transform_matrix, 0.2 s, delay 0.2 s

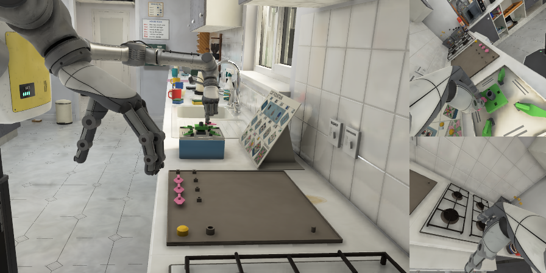R 547 -525 303, 0 0 -100, 98 -18 0, 104, tips 9 -10 133, 25 112 135, 6 113 135, -11 113 131. L 621 498 149, 2 0 -100, -17 99 0, 0, tips 17 -41 134, 17 -59 136, 7 -49 68, -11 -47 60. Base. Camera 712 -1043 479, -6 97 -25, 100 7 3
right matrix: 0.177 0.984 0.003 0.547 0.984 -0.177 0.000 -0.525 0.000 0.003 -1.000 0.303; gripper: 0.104; thumb: 0.009 -0.010 0.133; index: 0.025 0.112 0.135; middle: 0.006 0.113 0.135; ring: -0.011 0.113 0.131
left matrix: -0.986 -0.169 0.016 0.621 -0.169 0.986 0.002 0.498 -0.016 -0.001 -1.000 0.149; gripper: 0.000; thumb: 0.017 -0.041 0.134; index: 0.017 -0.059 0.136; middle: 0.007 -0.049 0.068; ring: -0.011 -0.047 0.060
base: 0.000 0.000 0.000

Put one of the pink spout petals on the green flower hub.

right matrix: 0.177 0.984 0.003 0.547 0.984 -0.177 0.000 -0.525 0.001 0.003 -1.000 0.303; middle: 0.007 0.113 0.135
left matrix: -0.981 -0.186 0.049 0.621 -0.185 0.983 0.010 0.498 -0.050 0.001 -0.999 0.142; thumb: 0.018 -0.057 0.129; index: 0.020 -0.042 0.130; middle: 0.007 -0.049 0.067
